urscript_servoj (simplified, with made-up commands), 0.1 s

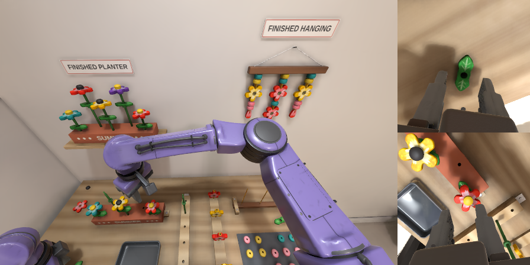R joints 111 1 83 88 -40 -98 65, 409 118 202, 4 4 -100, 76 -65 0, 30. L joints 122 114 46 139 -74 -109 15, 302 378 41, 0 0 -100, -77 -64 0, 42. Torso joints 713. Base. Camera 135 -19 643, 78 -18 -60, -22 -97 0
right: servoj([1.9444, 0.0137, 1.4476, 1.5283, -0.6997, -1.7189, 1.1428])
right: rq_move(174)
left: servoj([2.1299, 1.9956, 0.7993, 2.4244, -1.2880, -1.9102, 0.2540])
left: rq_move(141)
set_torso([0.713])
set_base([0.000, 0.000, 0.0000])

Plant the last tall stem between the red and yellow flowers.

right: servoj([2.0015, 0.2535, 1.4457, 1.7756, -0.6342, -1.7598, 1.1619])
left: servoj([2.1297, 1.9948, 0.7996, 2.4249, -1.2879, -1.9110, 0.2558])
set_base([0.000, 0.000, -0.0001])
